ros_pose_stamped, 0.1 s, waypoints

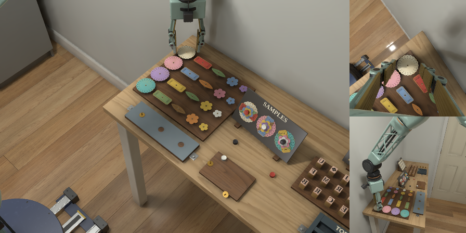R 943 -166 55, 0 0 -100, 70 -71 0, 75. Base. Camera 75 -903 1185, 43 40 -81, 67 -74 -1
pose: {position: {x: 0.9428, y: -0.1663, z: 0.0550}, orientation: {x: -0.925, y: -0.380, z: 0.000, w: 0.000}}
gripper: {position: 0.0752}
base: {forward: 0.0000, left: 0.0000, turn_left: 0.000}

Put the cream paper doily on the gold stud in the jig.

pose: {position: {x: 0.9430, y: -0.1661, z: 0.0425}, orientation: {x: -0.928, y: -0.374, z: 0.000, w: 0.001}}
base: {forward: 0.0002, left: 0.0000, turn_left: 0.000}
